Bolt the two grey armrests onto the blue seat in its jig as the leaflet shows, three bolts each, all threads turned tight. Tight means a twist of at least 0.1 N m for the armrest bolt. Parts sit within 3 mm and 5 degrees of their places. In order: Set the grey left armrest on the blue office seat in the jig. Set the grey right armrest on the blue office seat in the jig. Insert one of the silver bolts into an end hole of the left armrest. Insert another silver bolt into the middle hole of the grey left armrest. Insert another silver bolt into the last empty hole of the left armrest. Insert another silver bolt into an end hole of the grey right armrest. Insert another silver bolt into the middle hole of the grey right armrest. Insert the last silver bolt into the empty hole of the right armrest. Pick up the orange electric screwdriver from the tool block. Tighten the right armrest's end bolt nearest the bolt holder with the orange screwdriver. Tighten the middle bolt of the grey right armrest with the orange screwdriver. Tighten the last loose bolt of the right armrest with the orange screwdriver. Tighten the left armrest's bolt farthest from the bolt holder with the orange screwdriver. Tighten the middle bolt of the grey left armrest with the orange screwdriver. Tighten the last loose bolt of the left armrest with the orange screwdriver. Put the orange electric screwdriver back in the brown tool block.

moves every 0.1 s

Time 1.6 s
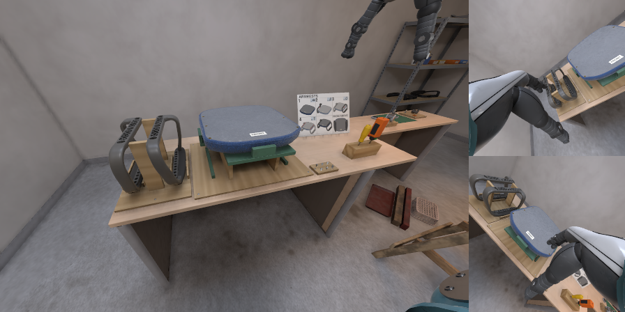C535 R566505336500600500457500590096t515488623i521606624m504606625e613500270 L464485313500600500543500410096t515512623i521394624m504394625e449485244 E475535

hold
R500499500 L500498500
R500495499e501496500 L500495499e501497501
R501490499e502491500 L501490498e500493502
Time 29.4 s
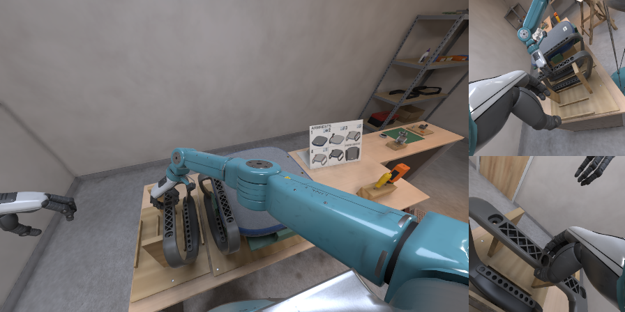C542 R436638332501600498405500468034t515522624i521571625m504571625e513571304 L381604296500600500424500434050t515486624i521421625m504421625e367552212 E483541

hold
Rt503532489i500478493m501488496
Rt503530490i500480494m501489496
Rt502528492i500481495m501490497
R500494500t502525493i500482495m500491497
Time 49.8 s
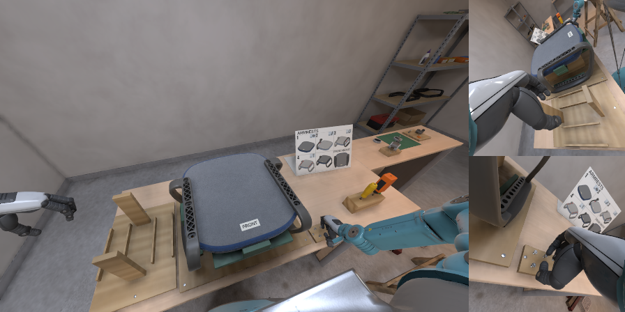C542 R602687327500600500507500600008t518530606i518563607m506544574e618571285 L381604296500600500424500434050t515486624i521421625m504421625e367551212 E483541

R500517501
R499521500
R499521500
R500517500
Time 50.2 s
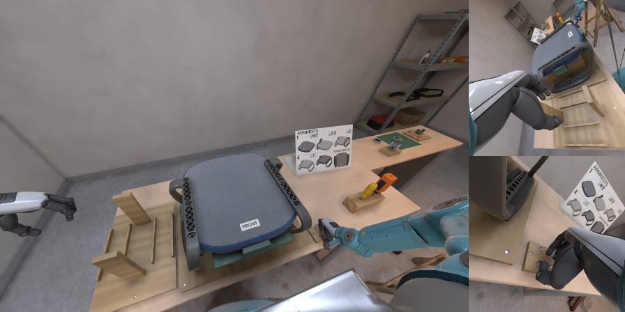C542 R602694328500600500507500600008t518530606i518563607m506544574e614579285 L381604296500600500424500434050t515486624i521421625m504421625e367551212 E483541

R500511500
R500506500
hold
hold
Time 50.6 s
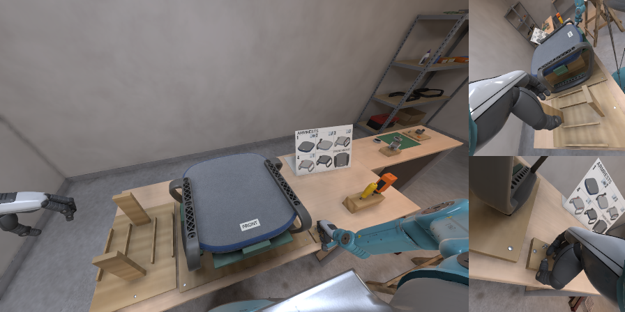C542 R602698328500600500507500600008t518530606i518563607m506544574e612582285 L381604296500600500424500434050t515486624i521421625m504421625e367551212 E483541

hold
Rt500505500i500496500
hold
Ri500496500
Rt500502500i501495500
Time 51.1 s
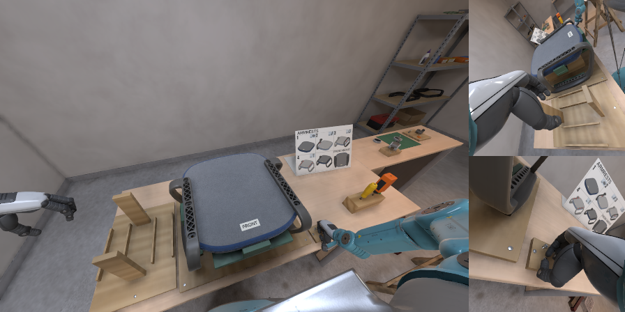C542 R602698328500600500507500600002t518535606i518560607m506544574e612582285 L381604296500600500424500434050t515486624i521421625m504421625e367551212 E483541

hold
Rt500501500i501495500
Rt500498500i499500500
Rt500501498i500498498m500500498
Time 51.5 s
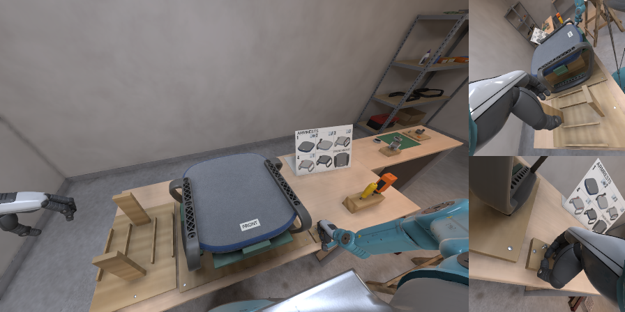C542 R602698328500600500507500600000t518535607i519556608m506544574e612582285 L381604296500600500424500434050t515486624i521421625m504421625e367551212 E483541

Rm500500497
Rt500503499i500497499m500500497
Rm500500497
Rm500500497
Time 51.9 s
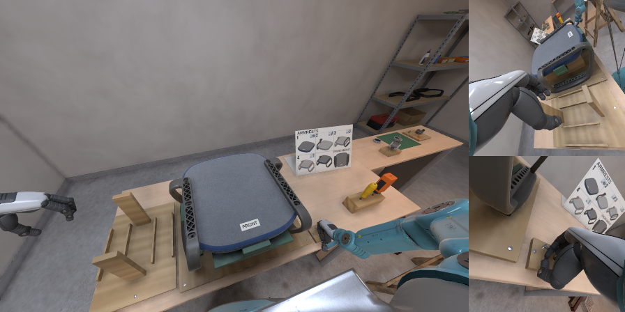C542 R602698328500600500507500600000t517535606i519556608m506544570e612582285 L381604296500600500424500434050t515486624i521421625m504421625e367551212 E483541

Rm500500497
R500494500m500500497
R500484500
R500472500
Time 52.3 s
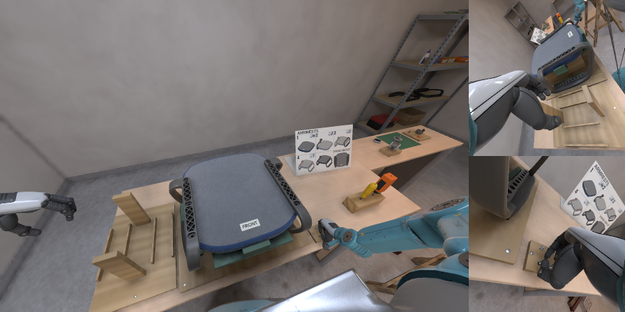C542 R602693328500600500507500600000t517535607i519556608m507544567e614579285 L381604296500600500424500434050t515486624i521421625m504421625e367551212 E483541

R500460500
R499452502
R499448504500499499500
R497447508501498496500
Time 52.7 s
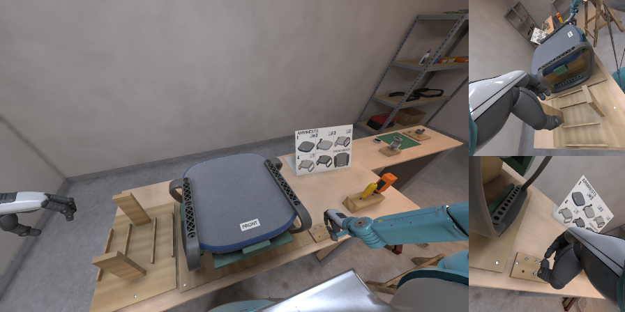C542 R602672329502600500507500600000t517535607i519556608m507544567e623563282 L381604296500600500424500434050t515486624i521421625m504421625e367551212 E483541

R495448514501496494500
R492450521501494491500
R491453526502493489500
R490455528502493487500
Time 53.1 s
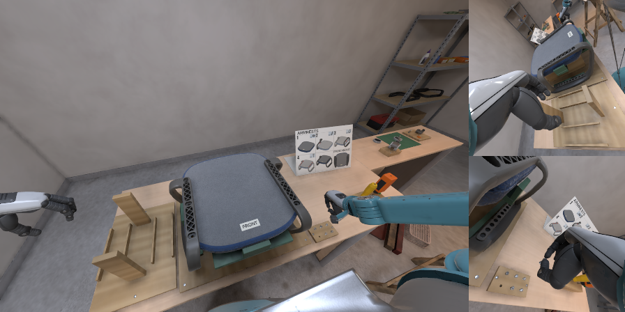C542 R599651338516599504498496600000t517535607i519556608m507544567e627551277 L381604296500600500424500434050t515486624i521421625m504421625e367551212 E483541

R489455529502493487500
R485455527502492488500
R480457525502491489500
R471462520501490492500
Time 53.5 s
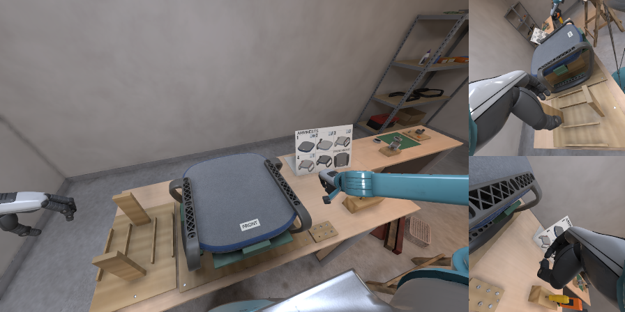C542 R592632349531594510485495599000t517535607i519556608m507544567e627549278 L381604296500600500424500434050t515486624i521421625m504421625e367551212 E483541

R461468514499489496500
R454476507498490500500
R450485500497491504500e490504520
R448492495496491506500
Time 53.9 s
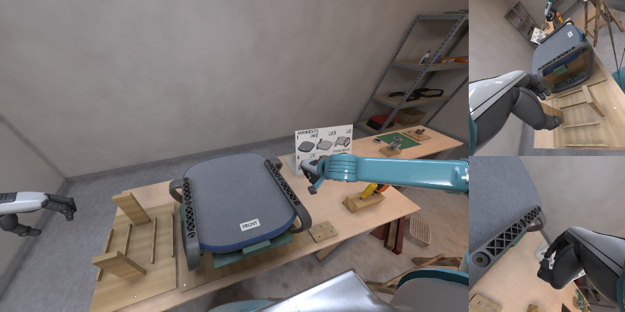C542 R572623351528595511471498596000t517535607i519556608m507544567e624551284 L381604296500600500424500434050t515486624i521421625m504421625e367551212 E483541

R447494493496491508500
R447497491496491508500
R448497491496492508500
R447497489495492508500
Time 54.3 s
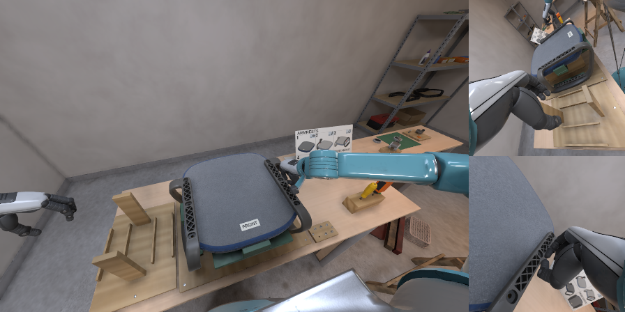C542 R549622347516598507459500591000t517535607i519556608m507544567e618554293 L381604296500600500424500434050t515486624i521421625m504421625e367551212 E483541

R447497488496492508500
R448498486496492507500
R449499484497492506500e476508523
R449499482497492505500
